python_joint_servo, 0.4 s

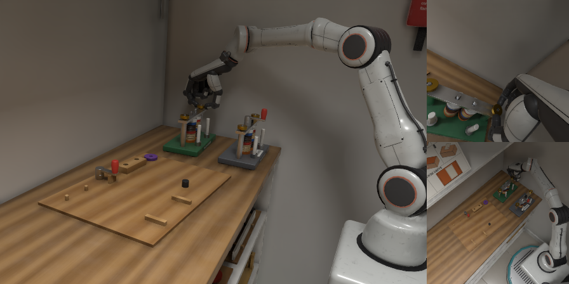R joints 24 25 73 1 56 -42, 745 -227 974, 0 0 -100, 100 -6 0, 11, tips 24 42 154, 25 88 156, 9 61 101, -14 57 91, -30 56 82. Torso joints 363. Base. Camera 168 930 1276, 39 -87 -31, -90 -43 9
arm.servo_j([0.411, 0.444, 1.268, 0.023, 0.973, -0.731])
arm.gripper.move(0.011)
arm.move_thumb(0.024, 0.042, 0.154)
arm.move_index(0.025, 0.088, 0.156)
arm.move_middle(0.009, 0.061, 0.101)
arm.move_ring(-0.014, 0.057, 0.091)
arm.move_little(-0.030, 0.056, 0.082)
torso.move(0.363)
base.move(0.000, 0.000, 0.000)

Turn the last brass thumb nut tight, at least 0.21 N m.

arm.servo_j([0.312, 0.393, 1.341, -0.408, 0.902, 0.032])
arm.gripper.move(0.000)
arm.move_thumb(0.025, 0.050, 0.151)
arm.move_index(0.026, 0.079, 0.153)
arm.move_middle(0.009, 0.061, 0.095)
arm.move_ring(-0.014, 0.058, 0.084)
arm.move_little(-0.029, 0.057, 0.077)
